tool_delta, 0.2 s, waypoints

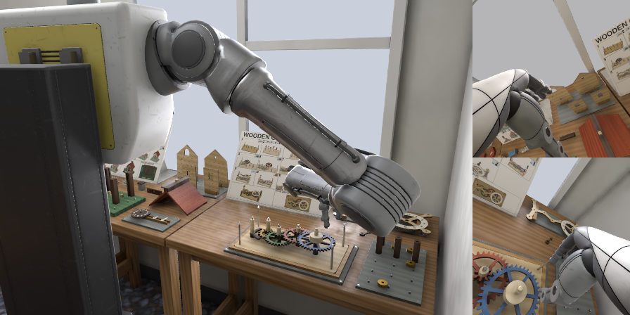R 270 484 968, 1 100 1, 73 -1 69, 29, tips 13 19 134, 16 83 135, 7 47 80, -11 44 71. L -285 236 1385, 0 100 0, -33 0 -94, 104, tips 9 10 133, 25 -112 135, 6 -113 135, -11 -113 131. Base. Camera 607, -1 29 96, 100 2 0

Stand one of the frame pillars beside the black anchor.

R457552500501500501499t500500500m500500499r500500499 L500500500 B500500500
